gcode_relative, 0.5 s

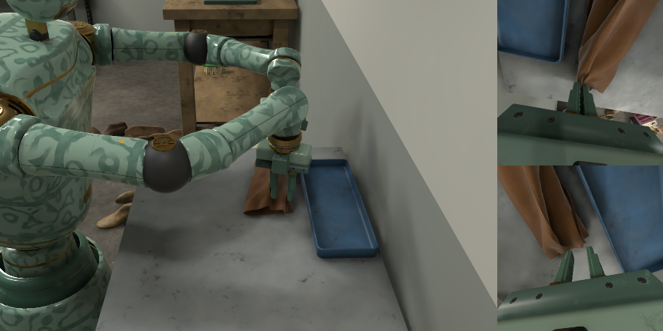R 630 -92 61, 0 -1 -100, 97 -24 1, 25. L 637 131 58, 0 0 -100, -100 -2 0, 3. Base. Camera 568 -981 704, -1 84 -54, 100 2 0

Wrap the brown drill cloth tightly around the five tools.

T1 G91 G1 X3.3 Y-4.3 Z-33.8 A0.8 B0.1 C-0.3 S24.9
T2 G91 G1 X0.0 Y0.0 Z0.0 A0.0 B0.0 C0.0 S2.9
